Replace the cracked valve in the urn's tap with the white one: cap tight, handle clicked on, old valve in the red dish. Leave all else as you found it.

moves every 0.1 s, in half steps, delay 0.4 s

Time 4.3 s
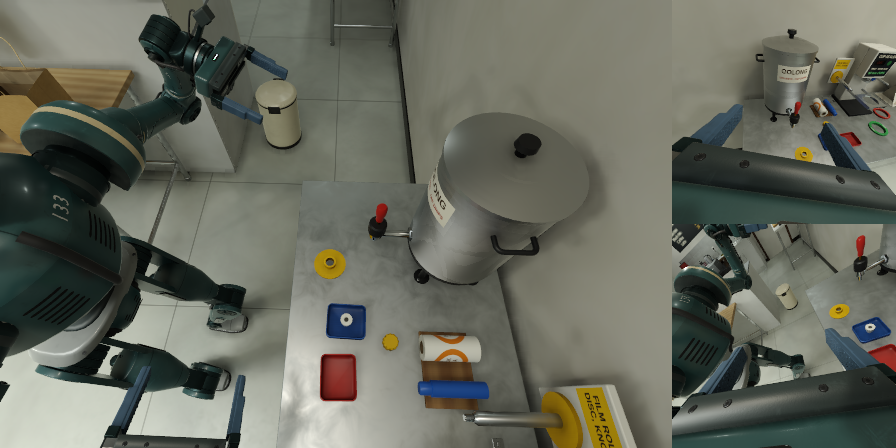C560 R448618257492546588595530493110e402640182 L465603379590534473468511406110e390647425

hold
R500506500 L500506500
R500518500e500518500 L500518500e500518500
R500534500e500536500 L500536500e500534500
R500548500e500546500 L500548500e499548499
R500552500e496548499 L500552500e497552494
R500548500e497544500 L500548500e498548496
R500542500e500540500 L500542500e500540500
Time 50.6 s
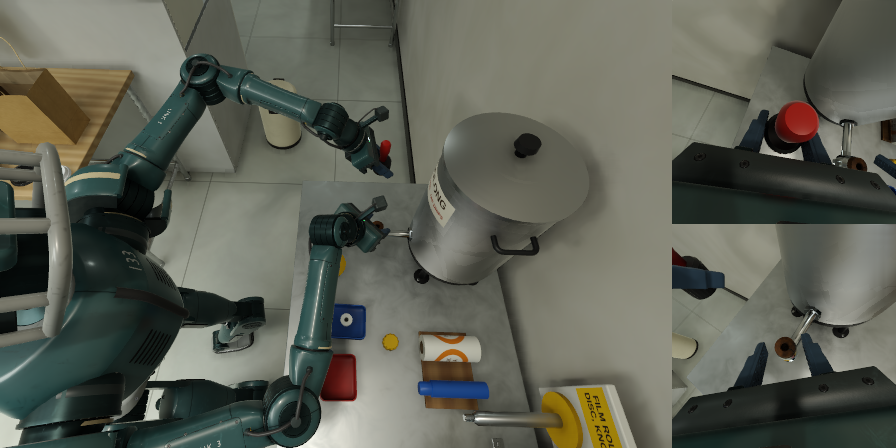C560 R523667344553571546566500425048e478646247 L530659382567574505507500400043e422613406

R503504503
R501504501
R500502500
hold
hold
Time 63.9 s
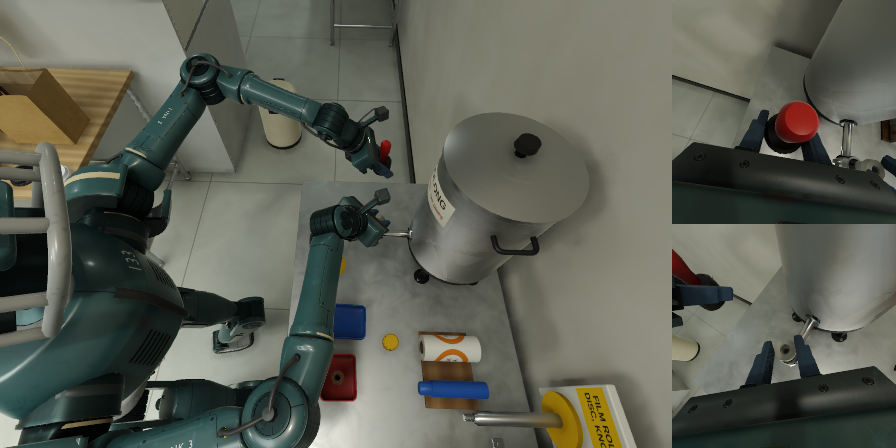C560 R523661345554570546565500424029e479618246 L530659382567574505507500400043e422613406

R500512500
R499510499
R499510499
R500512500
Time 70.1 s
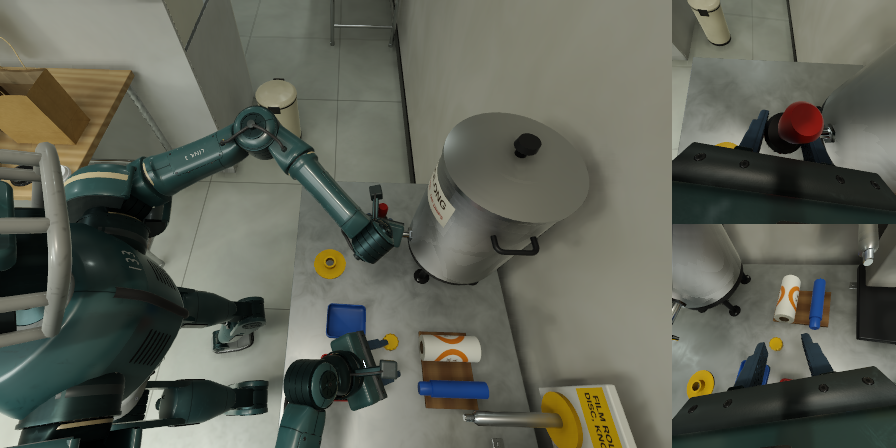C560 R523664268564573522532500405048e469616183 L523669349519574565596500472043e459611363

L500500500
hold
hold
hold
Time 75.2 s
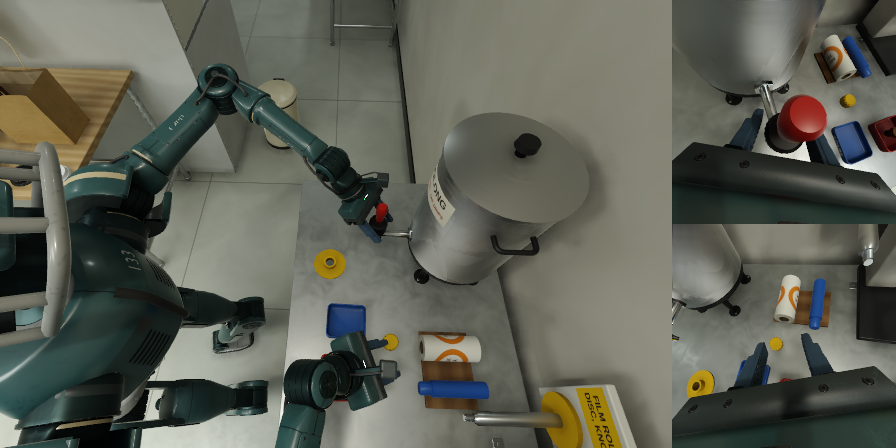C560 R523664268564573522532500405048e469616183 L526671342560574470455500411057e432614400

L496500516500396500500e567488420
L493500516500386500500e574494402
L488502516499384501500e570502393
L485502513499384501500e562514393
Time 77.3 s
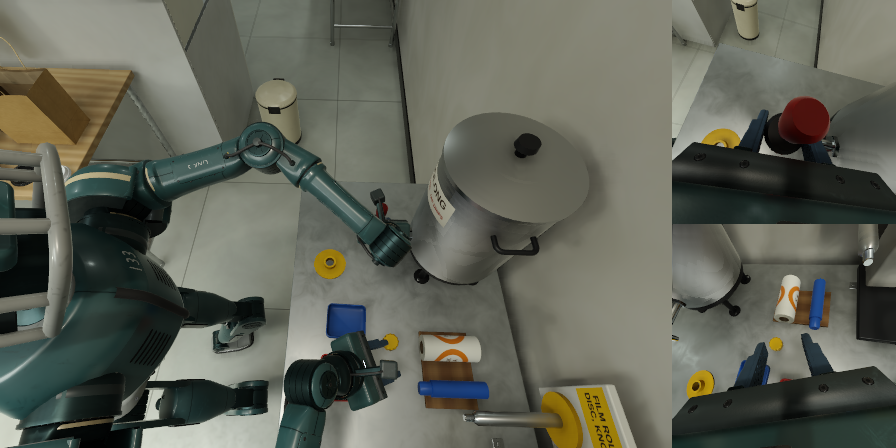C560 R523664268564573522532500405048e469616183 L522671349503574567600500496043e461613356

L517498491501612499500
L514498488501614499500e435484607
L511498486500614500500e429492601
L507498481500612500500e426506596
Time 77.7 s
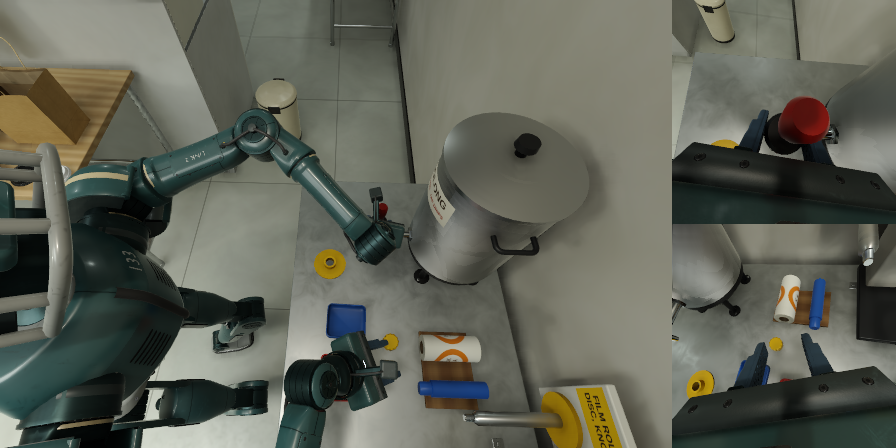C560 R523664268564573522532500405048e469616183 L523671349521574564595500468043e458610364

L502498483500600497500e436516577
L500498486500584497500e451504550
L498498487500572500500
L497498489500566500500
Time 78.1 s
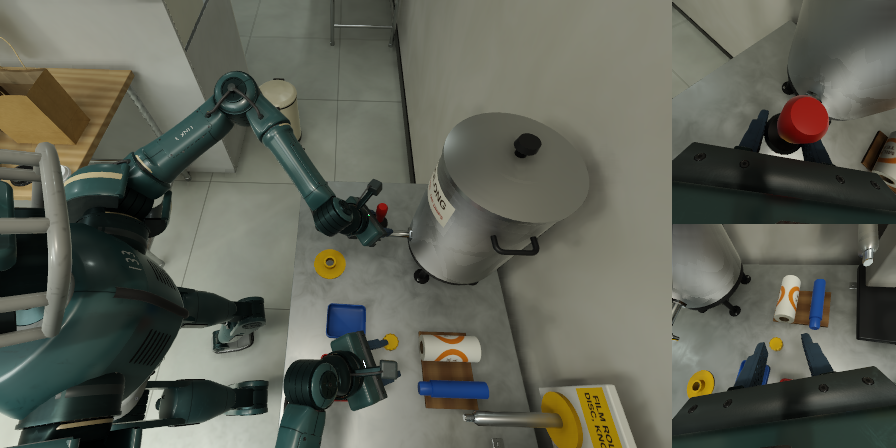C560 R523663268564573522532500405048e469616183 L526671346560574528542500409043e446606384

L495498490499562499500
L495496490501560499500e488550524
L496496493501558499500e496572521
L494496492501562499500e506578511
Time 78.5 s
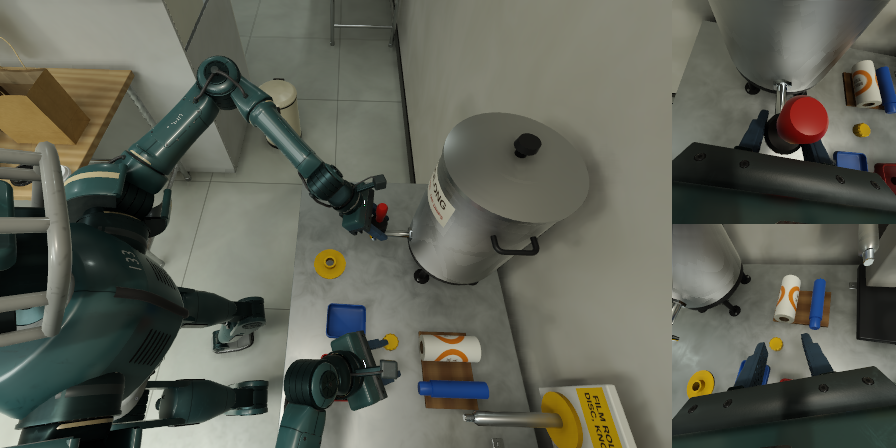C560 R523664268564573522532500405048e469616183 L526671343565575486479500402043e435608396

L493498493501572499500e516580498
Re500498500 L490498493500578497500e532576481
L489498495500586497500e550554459
L484498496500596497500e570534434
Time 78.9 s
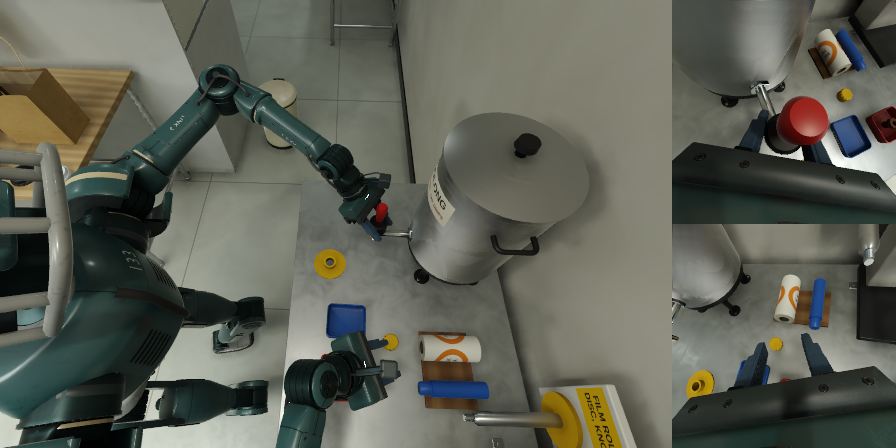C560 R523664268564573522532500405048e469616183 L525671341553575460440500420043e432618401

L484498499500590497500e577510421
L487498502501572499500
L493498502501548499500
L496498502
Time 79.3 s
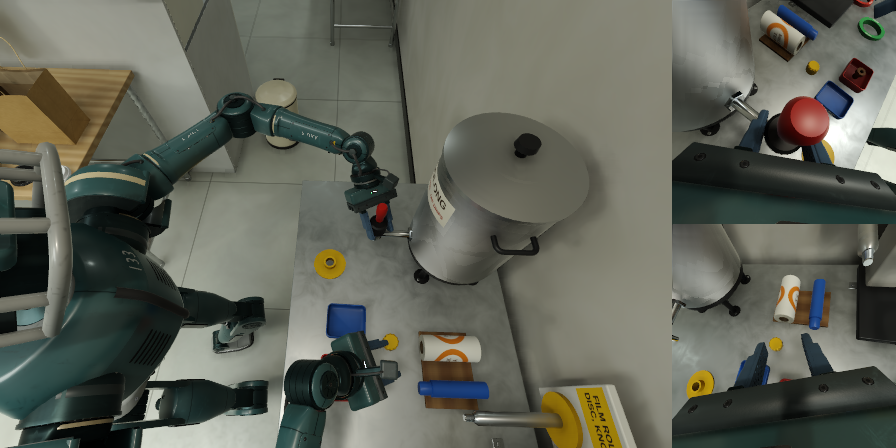C560 R523664268564573522532500405048e469615183 L523671339523574437406499465043e439633397

hold
hold
L500500500500500500500
hold
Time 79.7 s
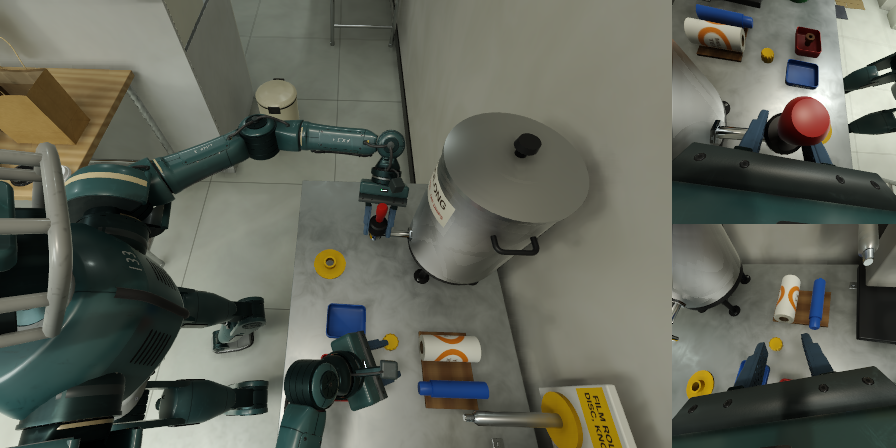C560 R523664268564573522532500405048e469615183 L521671339487574434402499519043e453633381

hold
hold
L500498500500500500514
L500498500500498497500
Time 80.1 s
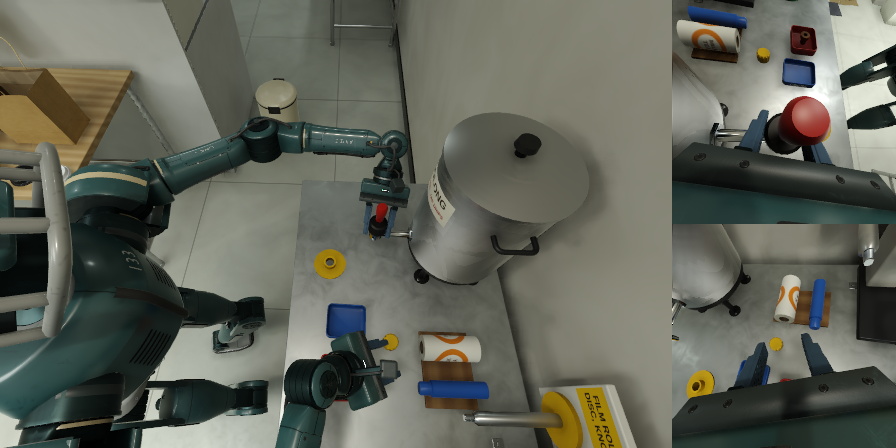C560 R523663268564573522532500405048e469615183 L521671339487574434402499519043e453633381

L501498501500496497500
L501502501500490500500
L504502498500474500500
L508500500500454500500
L513498504500426500500
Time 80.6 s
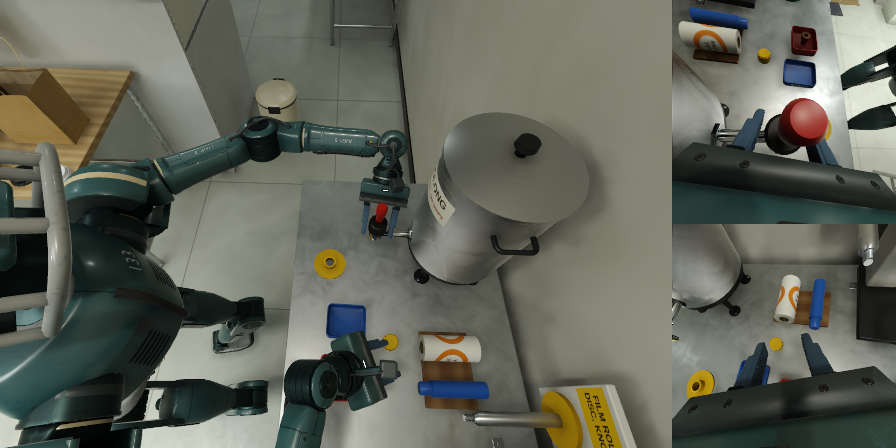C560 R523664268564573522532500405048e469615183 L521671339488574434402500518057e452633382

L517498505500406500500
Re500500500 L514498505499406501500e434464561
L513498504497416500500e454436537
L510498504497424500500e472416515
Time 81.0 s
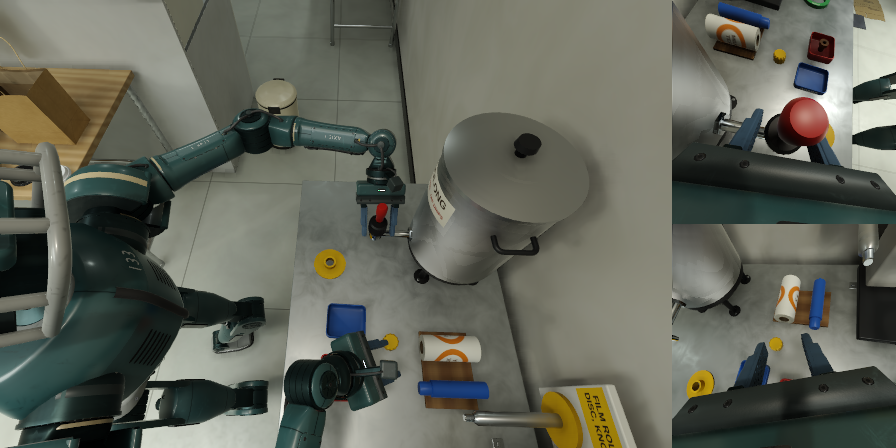C560 R523664268564573522532500405048e469615183 L522671339505574433400500493057e447634388

L507498507499432499500e486412498
L506498508499438499500e495416485
L503502508499442501500
L503502508497442503500
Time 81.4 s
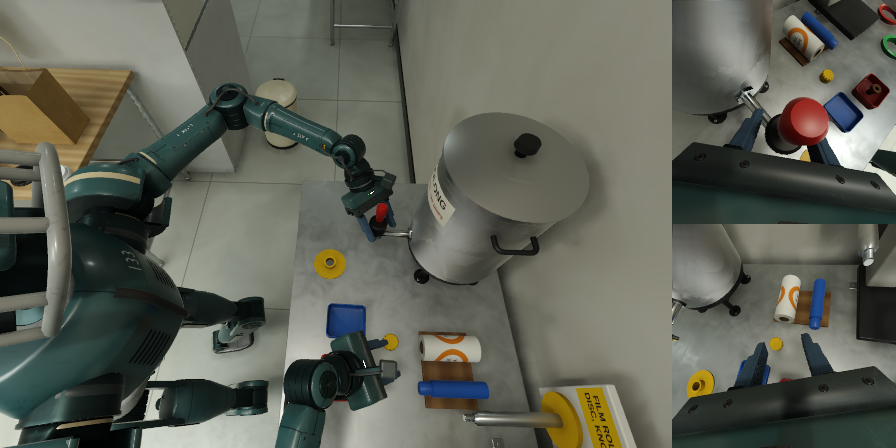C560 R523664268564573522532500405048e469616183 L525671340547575453429500430057e433623401

L505502510499438501500
L505500513499430501500
L502498513500426500500
L500500514500416500500e549484445
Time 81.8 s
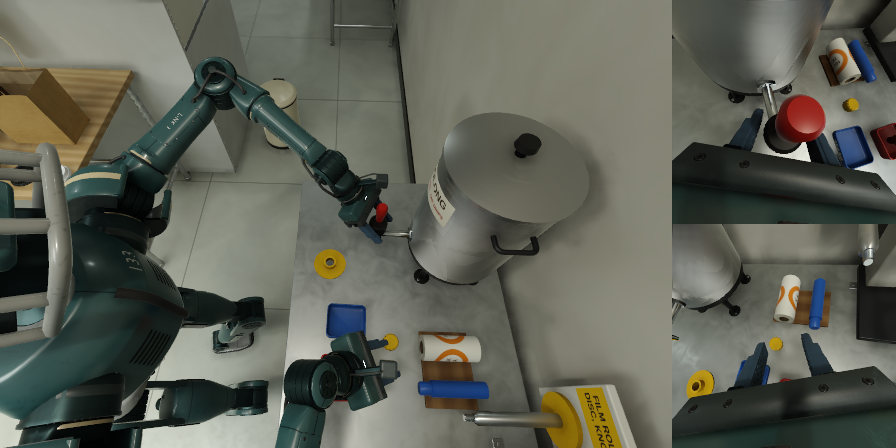C560 R523664268564573522532500405048e469616183 L526671342563574477465500406057e433608397

L498502517500398500500e564484420
L495500517499388499500e571490402
L488502516499386501500e568504396
L483500515499386501500e562520396
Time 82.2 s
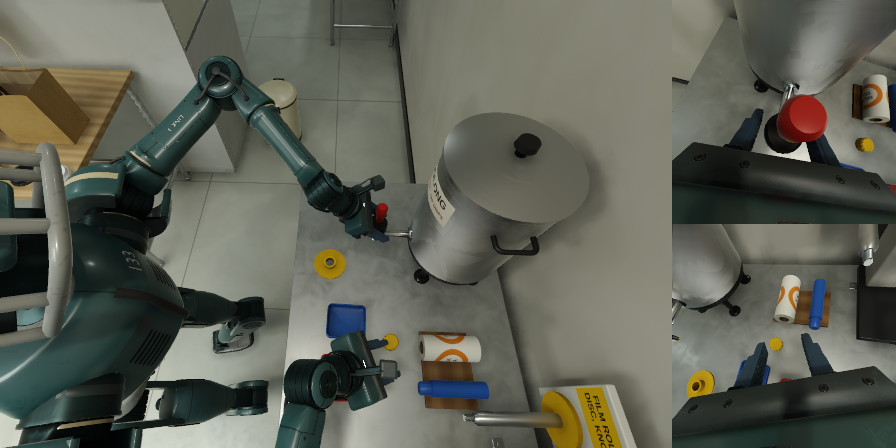C560 R523663268565573522532500405048e469616183 L526671345567574507509501400057e438606392

L482502510500386500500e554534399
L483502506500404500500e540532414
L486500503500428500500e528530436
L492500503500458500500
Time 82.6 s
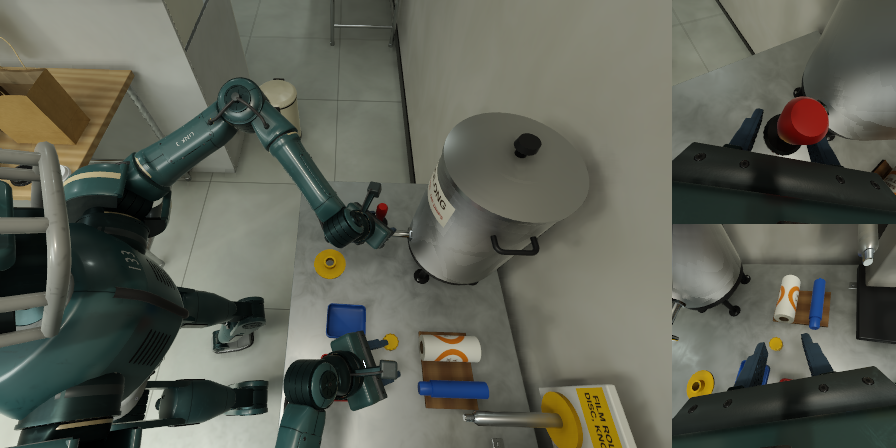C560 R523663268564573522532500405048e469615183 L525671348542574552578500437057e452604374

hold
L500500500
hold
hold
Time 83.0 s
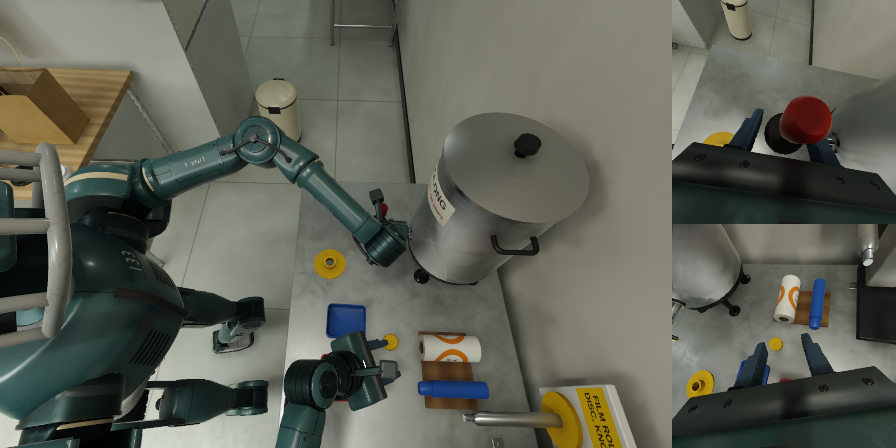C560 R523664268564573522532500405048e469615183 L522671349504574567600500495057e461610356

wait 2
L501500501
hold
L501500501
hold
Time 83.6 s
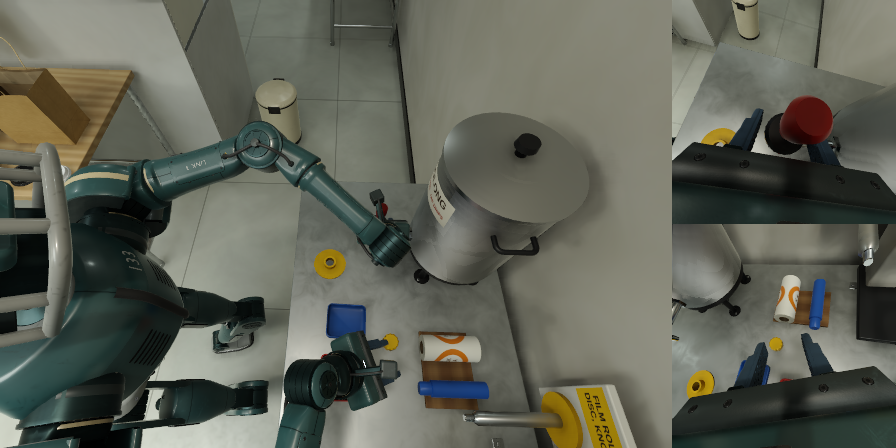C560 R523663268564573522532500405048e469616183 L522671349502574567600500498057e461612355

hold
L500500500500500500460
L500500500500502500460
L500500500500504500460
L501500501500508500460
L504500498500526500490
L508500500500548500490
L514500497500576500490
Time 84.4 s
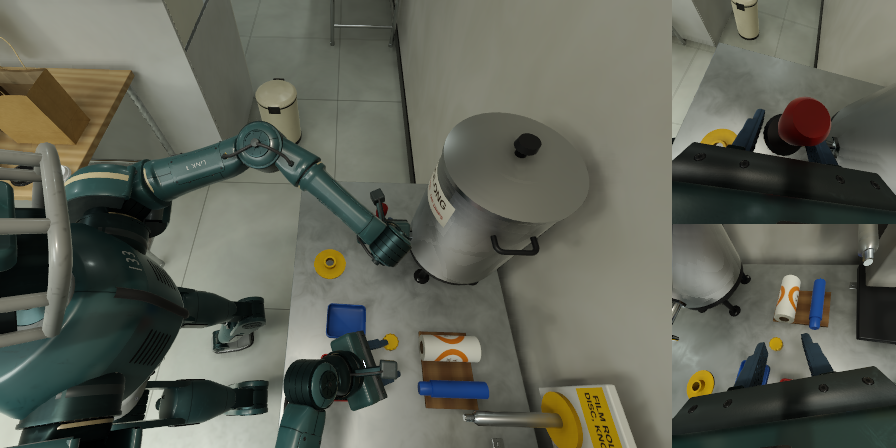C560 R523664268564573522532500405048e469616183 L522671349502574567600500497044e461611355

L517500494500598500500
L515498490500610500500
L514498485501612499500e438484601
L509498484501612499500e431496600
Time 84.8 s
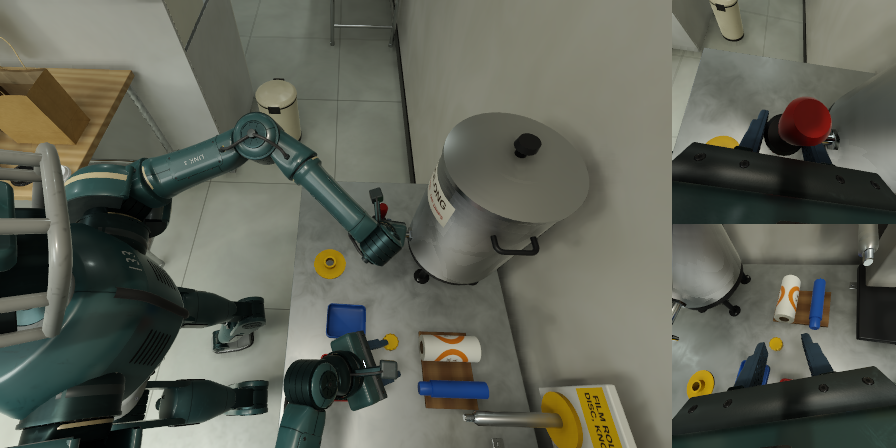C560 R523664268564573522532500405048e469616183 L523671349515574565598500478043e459609360

L507498481501610499500e429508593
L501498484501594499500e441514571
L498498487500578500500e455502545
L497498489500568500500e467500529
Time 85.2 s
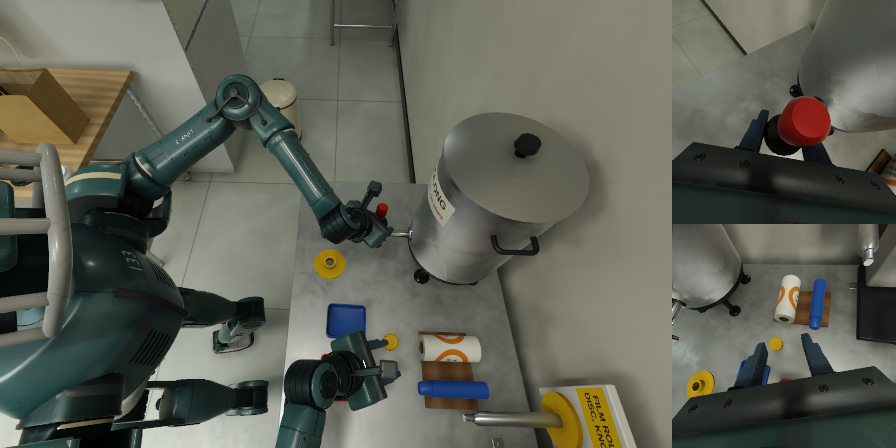C560 R523663268564573522532500405048e469616183 L526671347555574538556500417043e448604379

L495498490501564499500
L497498492501558499500e485536527
L496498493501556499500e487558532
L494498495501554499500e495572526
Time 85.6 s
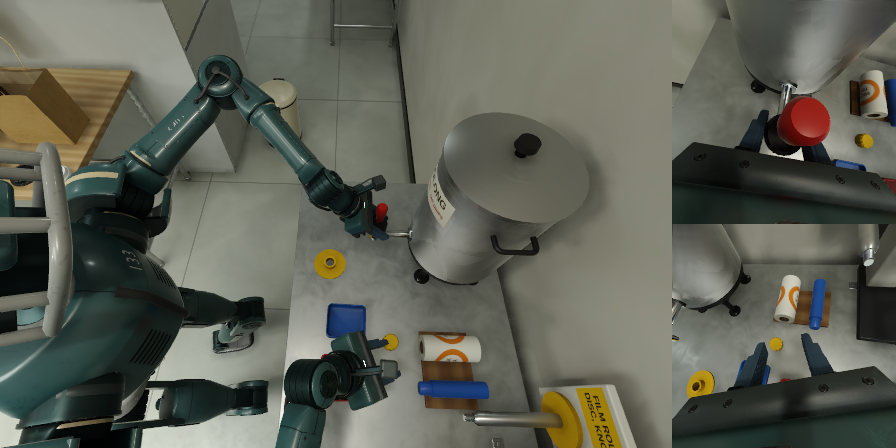C560 R523664268564573522532500405048e469616183 L527672344566574493490500400043e436605394

L494498495501560499500e500580517
L493498496501568499500e516582501
L490498496501574499500e531578485
L489498498500582497500
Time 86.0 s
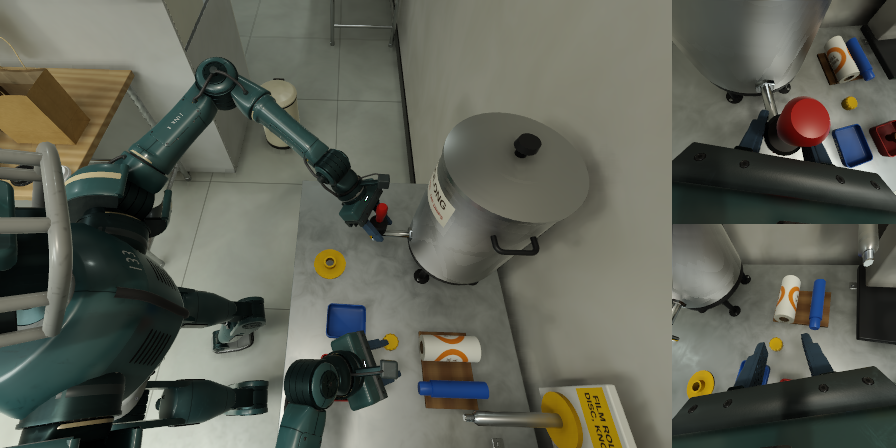C560 R523663268564573522532500405048e469615183 L526672341557574466449500414043e433612399

L487498499500592497500
L484498502500594497500
L487500505500578497500
L493500504500552497500
